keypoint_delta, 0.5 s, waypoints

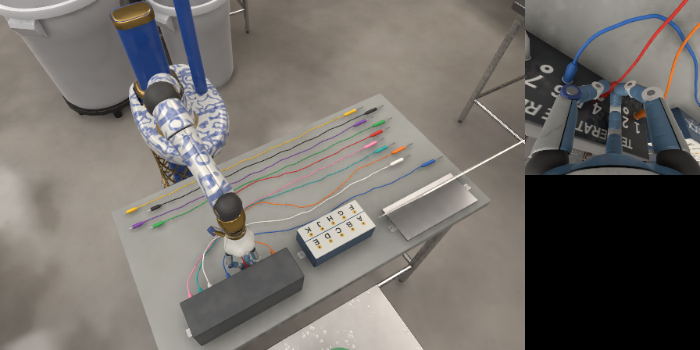R -87 1069 410, 12 97 -22, 83 3 56, 5, tips 0 -13 146, 7 8 143, -3 8 143. Base. Camera 2007, -3 83 56, 100 4 0

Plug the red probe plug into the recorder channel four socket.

R500499499488497480523498504t500528481i474481475m524479474 B500500500
